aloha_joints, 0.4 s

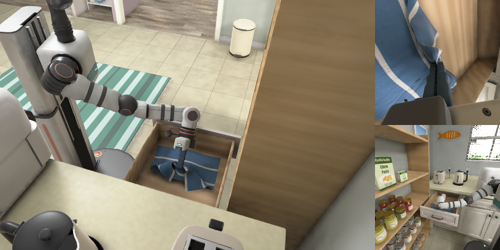R joints 51 -9 31 -45 -98 21, 523 -268 793, -15 -65 -74, -17 -72 67, 2. Torso joints 697. Camera 581 -949 1699, -4 71 -70, 100 8 3
[0.890, -0.158, 0.547, -0.786, -1.710, 0.360, 0.02, 0.697]

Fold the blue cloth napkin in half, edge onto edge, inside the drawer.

[0.910, -0.198, 0.597, -0.640, -1.718, 0.357, 0.00, 0.697]
